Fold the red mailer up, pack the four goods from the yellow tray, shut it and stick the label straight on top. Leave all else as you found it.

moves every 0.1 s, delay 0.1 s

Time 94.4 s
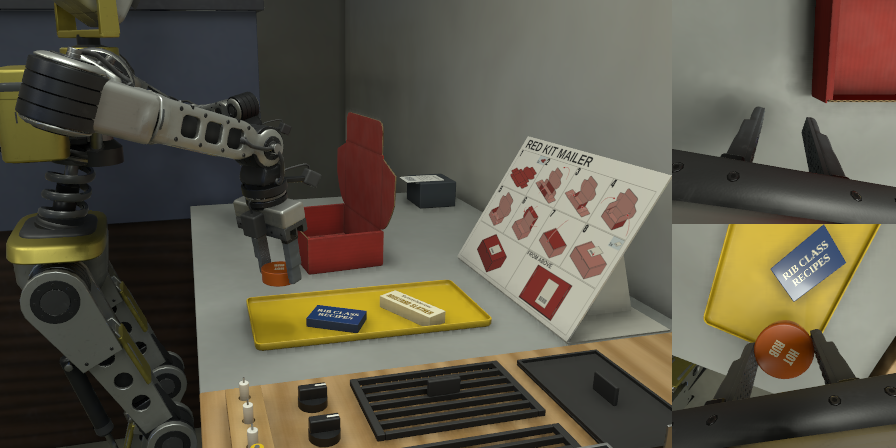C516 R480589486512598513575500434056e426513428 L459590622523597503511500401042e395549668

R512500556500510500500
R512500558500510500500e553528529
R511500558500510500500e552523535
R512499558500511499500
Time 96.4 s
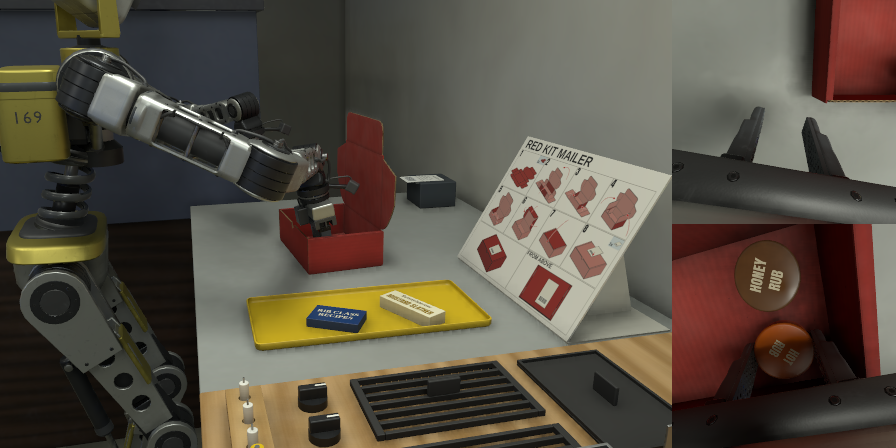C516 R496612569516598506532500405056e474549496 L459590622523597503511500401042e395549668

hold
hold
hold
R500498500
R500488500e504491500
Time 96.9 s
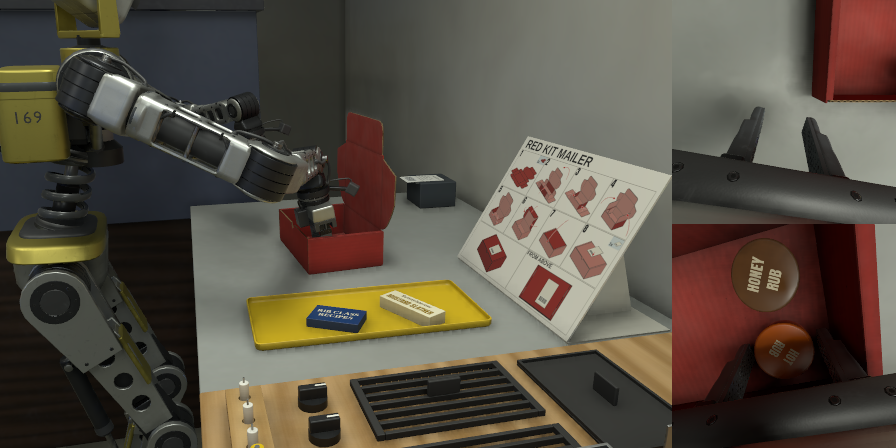C516 R496613569517598506532500405068e473550495 L459590622523597503511500401042e395549668

R500476500
R500463500
R500456497500501500500
R501460483500504500500
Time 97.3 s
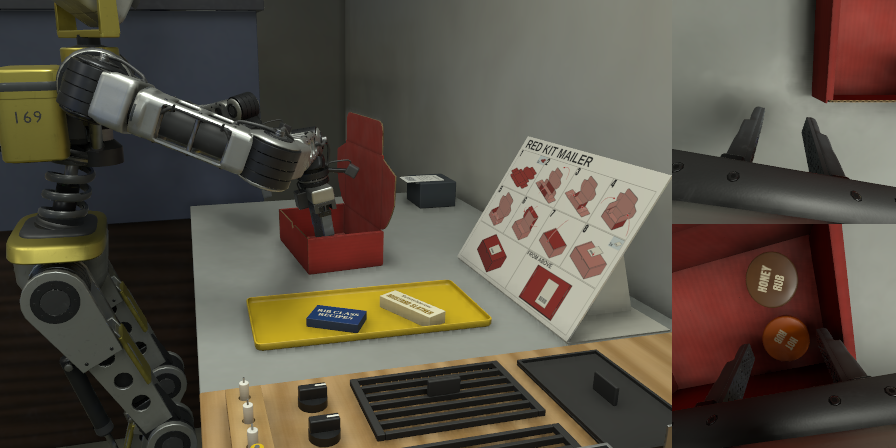C516 R496600569517598506532500405068e475545495 L459590622523597503511500401042e395549668

R503471467499507500505
R504487452499511501500
R505500445500513501500e489494452
R505506442500513500500
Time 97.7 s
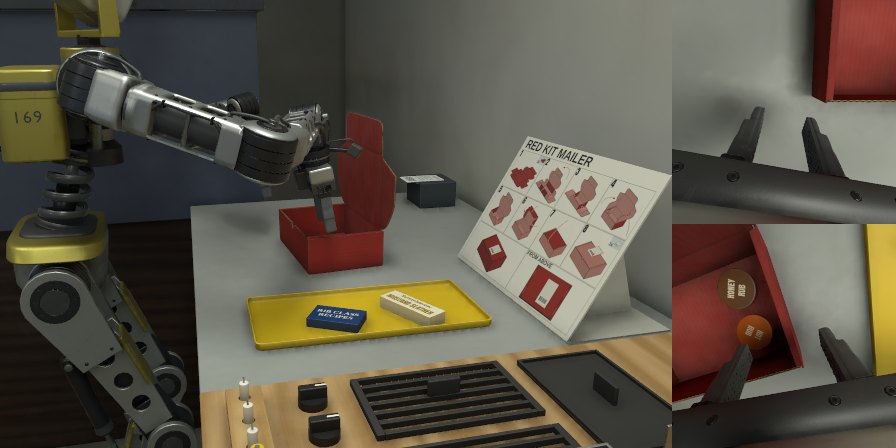C516 R497590553517598503520500402073e476539483 L459590622523597503511500401042e395549668

R504506441500513500506
R504506441500514500500
R505506441500514500500
R505506442499513500500
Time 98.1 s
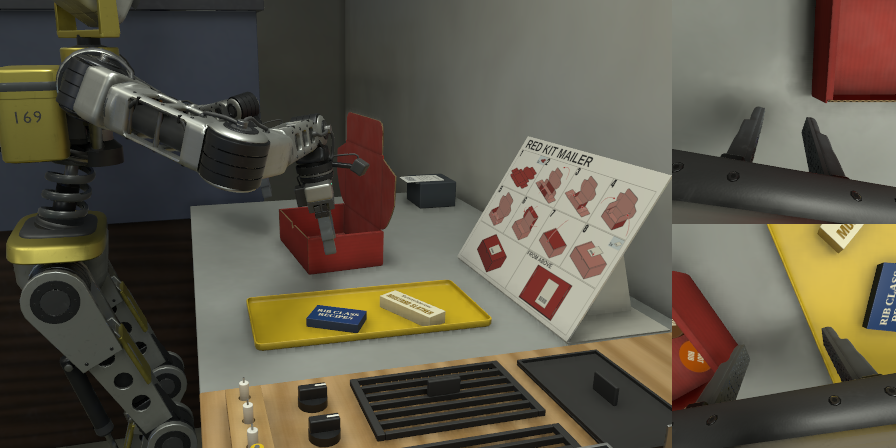C516 R499593528518598501499501400079e467537462 L459590622523597503511500401042e395549668

R505505442499513500505
R505505443500513500500
R504505447500512501500
R503504458500510500500
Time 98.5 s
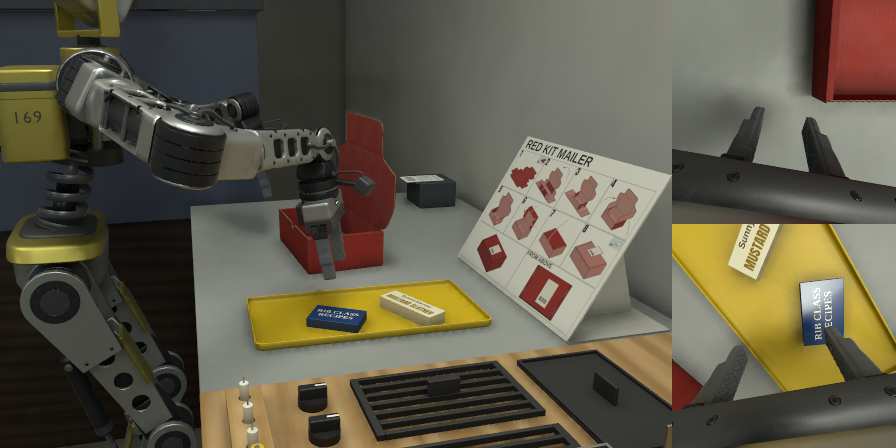C516 R502595503517598497480500402084e455533446 L459590622523597503511500401042e395549668

R502503470500507500500
R501502485
hold
R500500500
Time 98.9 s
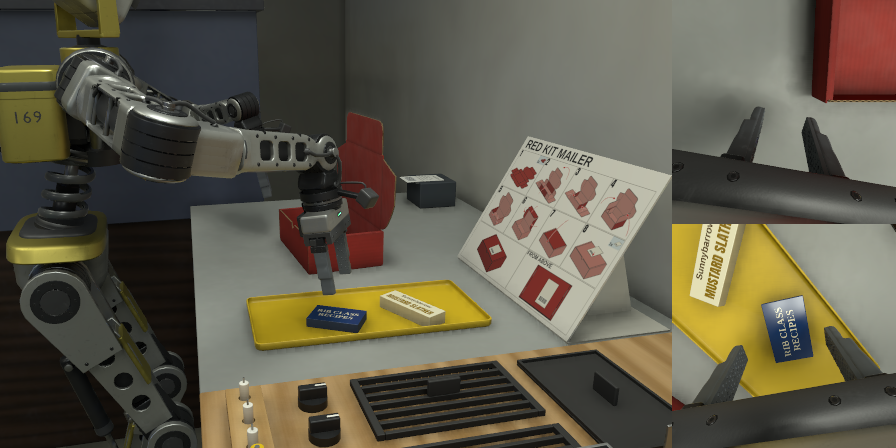C516 R503596492517598496472501404084e449529439 L459590622523597503511500401042e395549668

hold
R500501499
R500511498500501500500
R500522498
R501529499500501500500e504506504
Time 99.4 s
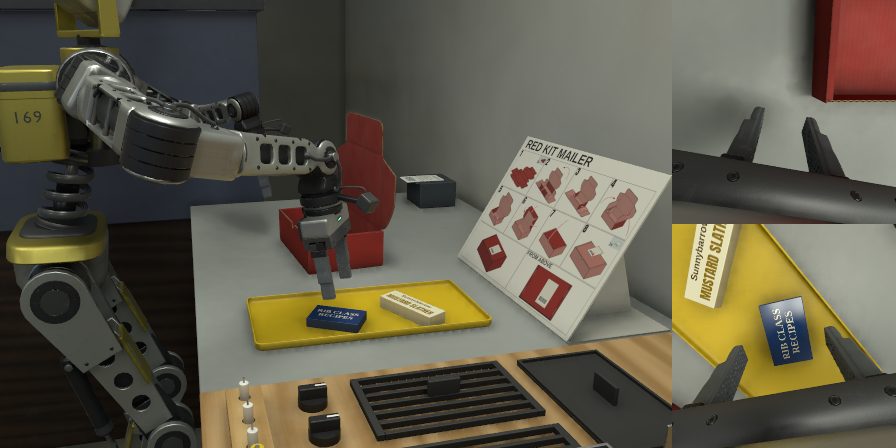C516 R502600492517598495471500404084e449529439 L459590622523597503511500401042e395549668

R501530499
R501524500
R499518500
R499510500
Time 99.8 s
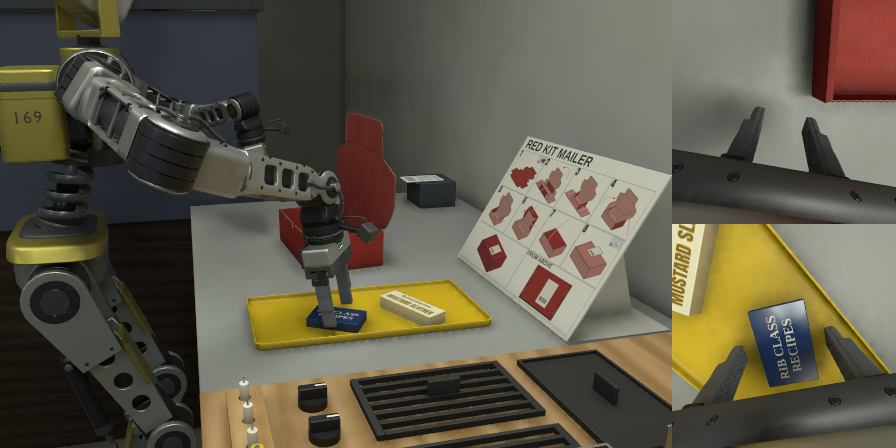C516 R503611492517598495471500404084e450533441 L459590622523597503511500401042e395549668

hold
hold
R500499500500500500469
hold
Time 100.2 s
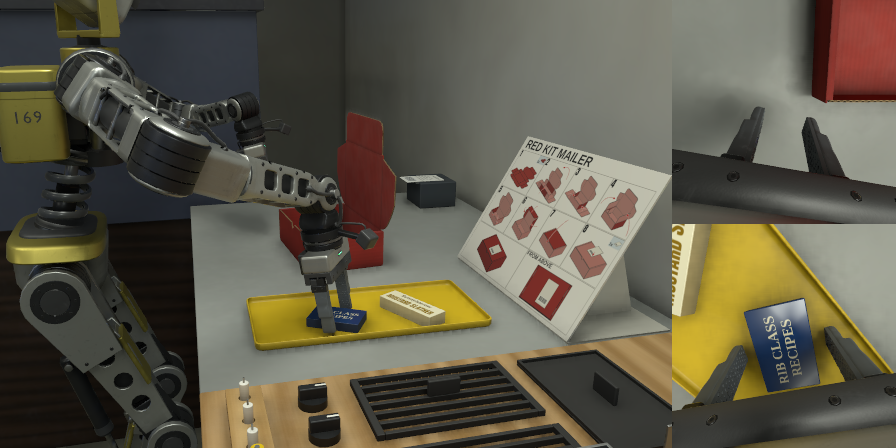C516 R503613492517598495471500404084e450534442 L459590622523597503511500401042e395549668

hold
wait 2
R501500500500500500495
R500498500
R500490500
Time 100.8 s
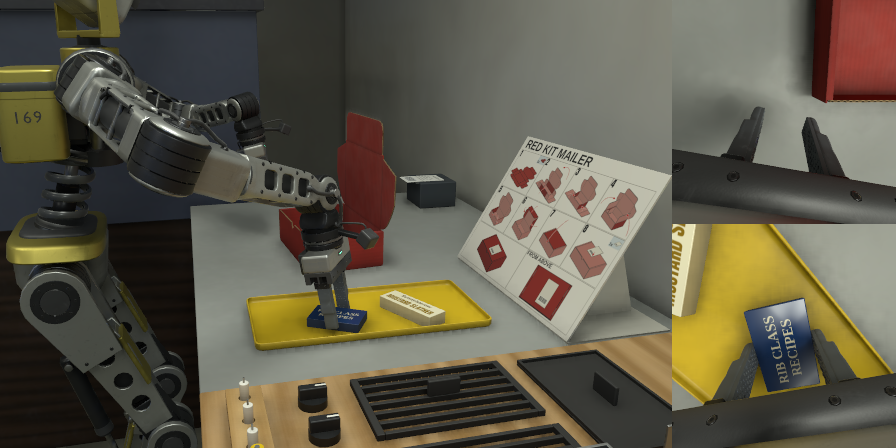C516 R503613492517598495471500404057e450534442 L459590622523597503511500401042e395549668

R500480500
R500469500
R500464500
R500467500
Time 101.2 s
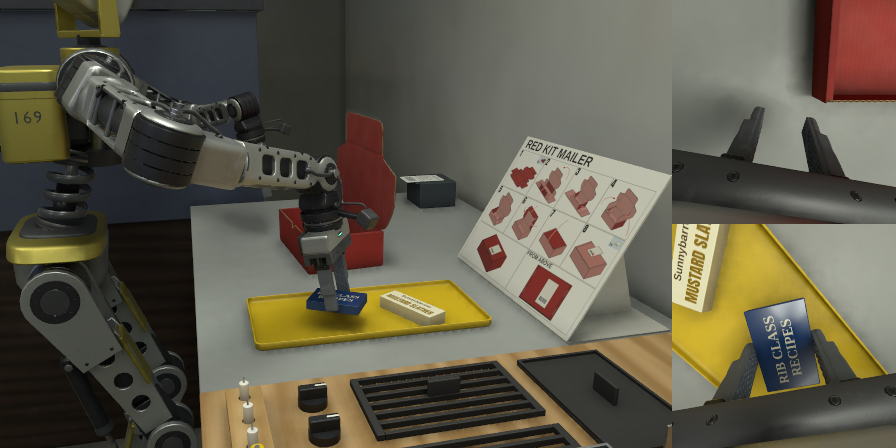C516 R503602491517598495471500404057e449531440 L459590622523597503511500401042e395549668

R500476500
R500487500
hold
hold
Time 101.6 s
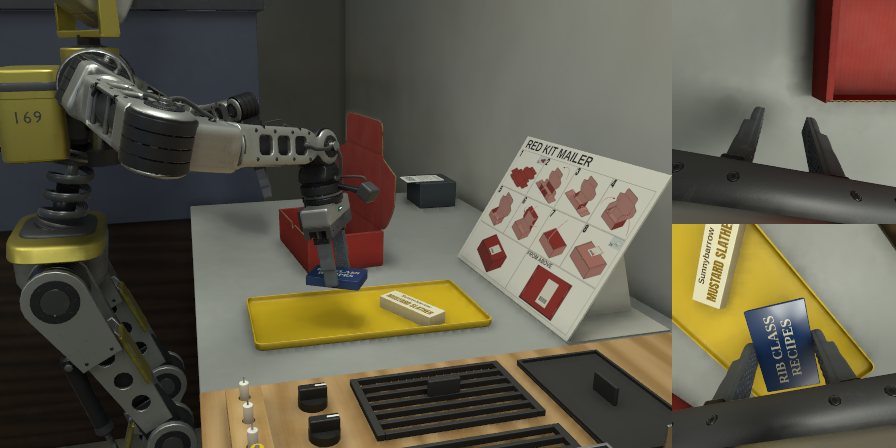C516 R503594491517598495471500404057e448528439 L459590622523597503511500401042e395549668

hold
R499491508500499500500
R498483518500497500500
R498486537500494500500
R497495553500491500500e529511526
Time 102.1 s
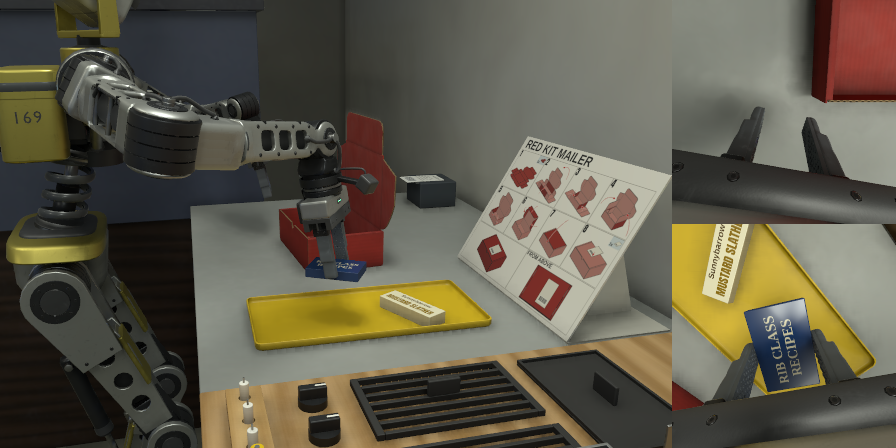C516 R502590495517598496473500404057e450528440 L459590622523597503511500401042e395549668

R496500562499490500500
R496500563500490500500
R495500563501490500500
R495500562501490500500
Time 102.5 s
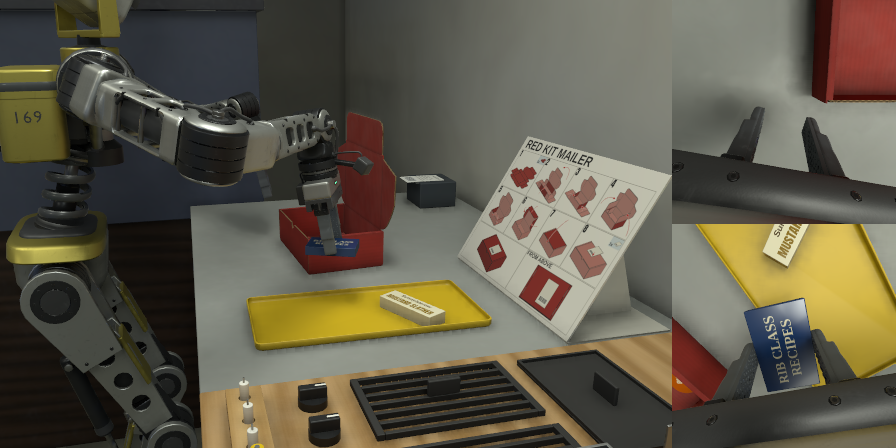C516 R500589520517598497486500401057e463534455 L459590622523597503511500401042e395549668

R496500562500490499500e525508550
R496500563500490499500e522505553
R495500563500490500500e517505554
R495500563501490500500e513502555
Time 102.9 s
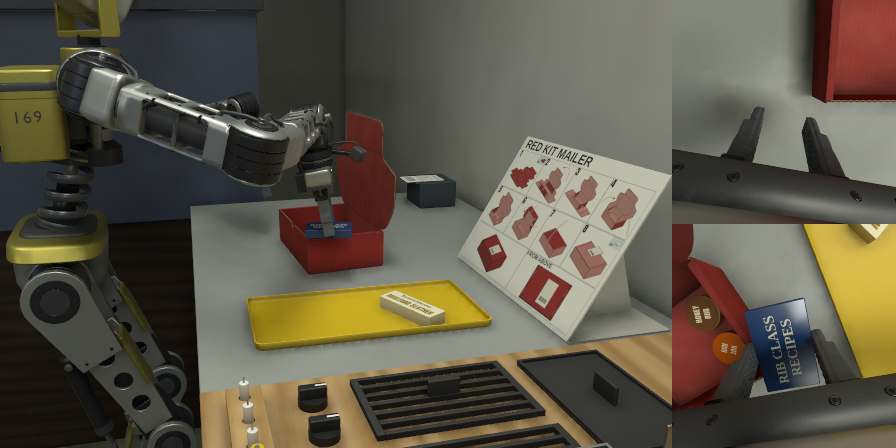C516 R498589547518598500501500400057e474538476 L459590622523597503511501401042e395549668

R495500562501490500500e508502556
R495500562500489500500e504500557
R496499563500489500500e499498558
R496500562501490499500e495495558
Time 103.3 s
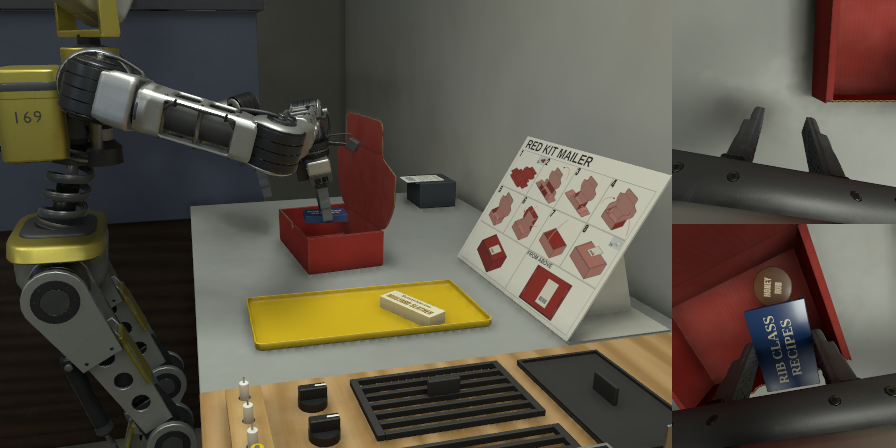C516 R496589574517599502517500401057e478539501 L459590622523597503511501401042e395549668

R495505559501491499500
R496512552501491500500
R498527532501494500500
R500540512
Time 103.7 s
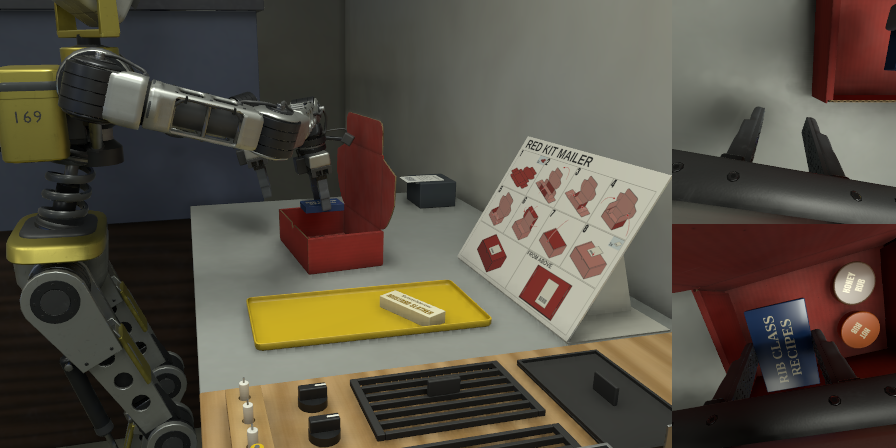C516 R493592600516599505531500405057e473538526 L459590622523597503511501401042e395549668

R501540501
R501532499
R501526499
R501520499
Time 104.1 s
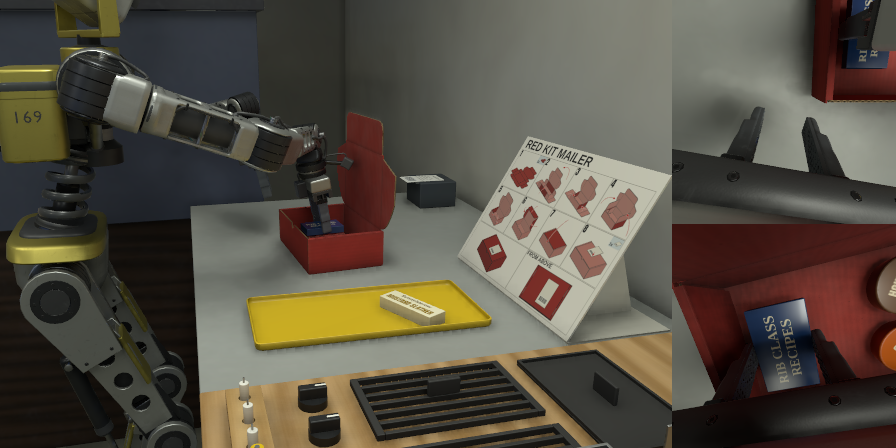C516 R493607603516598506533500405057e469545530 L459590621523597503511500401042e395549668

R500511500
R500504500500500500511
hold
hold
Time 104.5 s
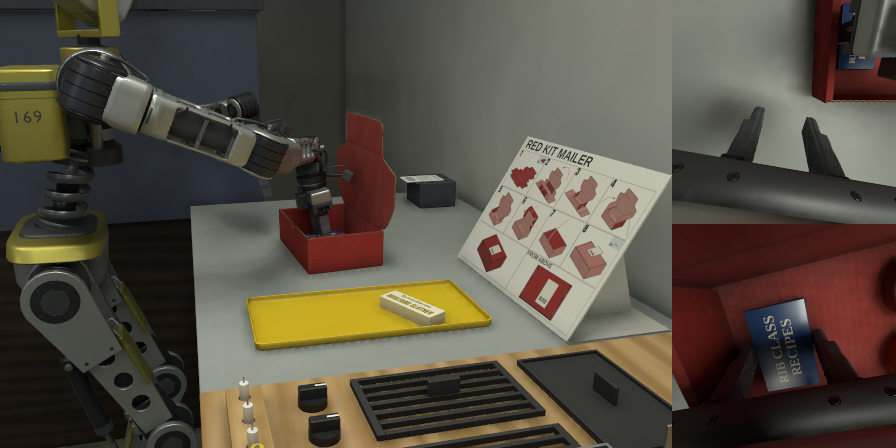C516 R493613603516598506533500405068e467547530 L459590622523597503511500401042e395549668

hold
R500498500
R500487500
R500474500e508486496
R500460500
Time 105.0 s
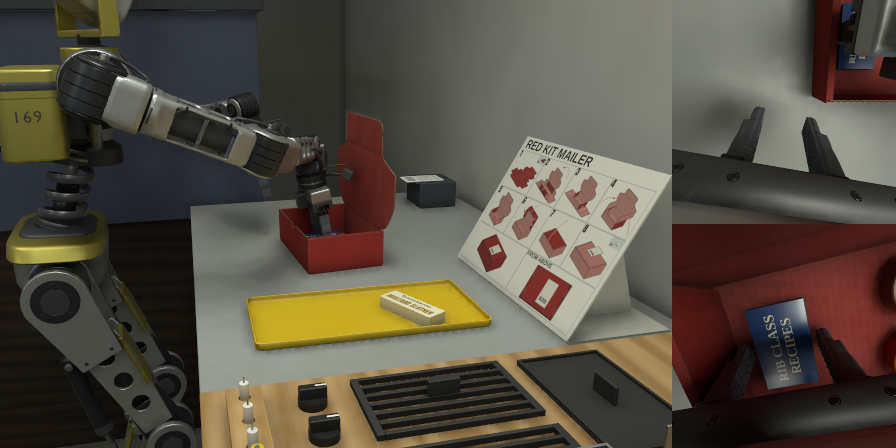C516 R493611603516598506532500405068e468547530 L459590622523597503511500401042e395549668

R501453496500501500500
R508460480500507500500
R515474462499513500500
R520490450500517501500
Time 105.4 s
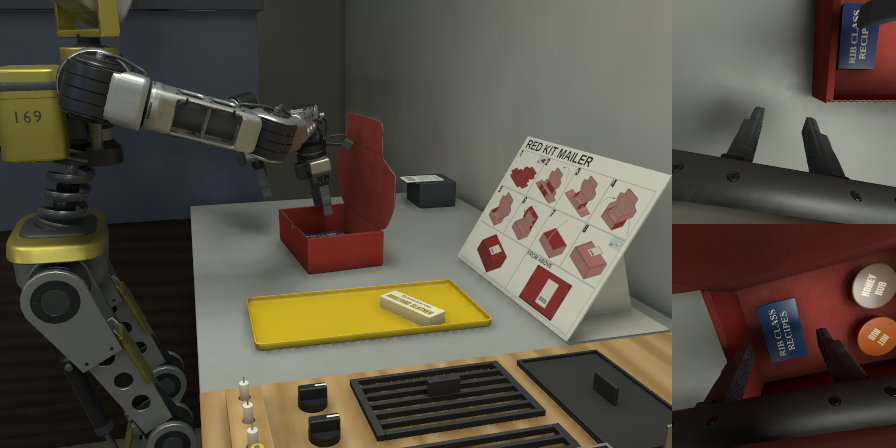C516 R495593599517598505529500404068e473539525 L459590622523597503511500401042e395549668

R522500444500519501500e510501453
R523505442500519500500e507500453
R523504442500519500500
R523505442499520500500
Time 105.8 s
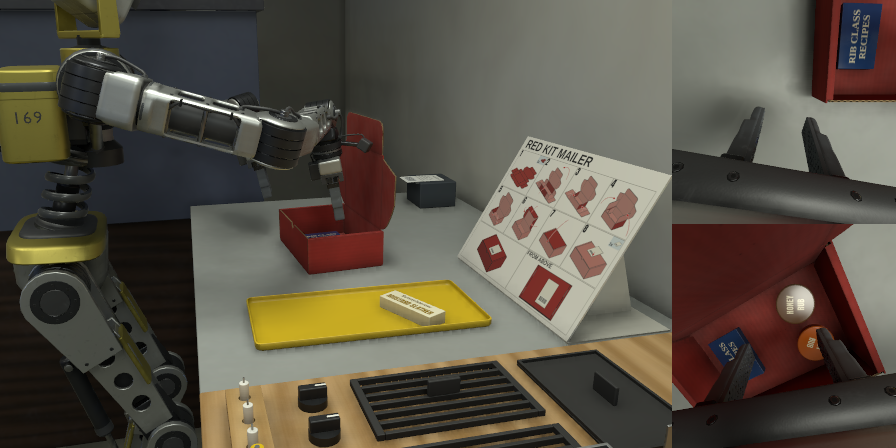C516 R504591576518598501502501400068e478539506 L459590622523597503511500401042e395549668

R523505442499520500500
R523504442500519500500
R523504442500519501500
R523504442500520501500e493495467
